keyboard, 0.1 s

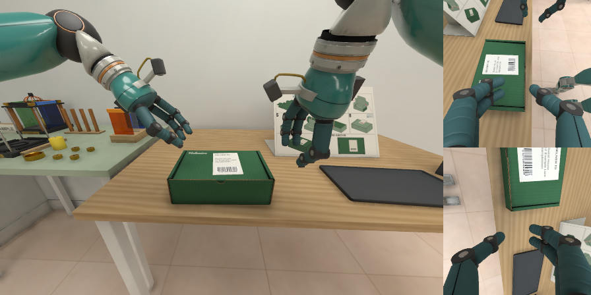R 148 119 264, 3 94 33, 0 -33 94, 40, tips 0 -29 146, 12 28 147, -12 28 147. L -91 107 307, 66 75 2, 1 2 -100, 40, tips 0 29 145, 12 -28 147, -12 -28 147. Base. Head 0 24. Camera 1062, 0 40 92, 100 0 0

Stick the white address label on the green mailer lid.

R> x1
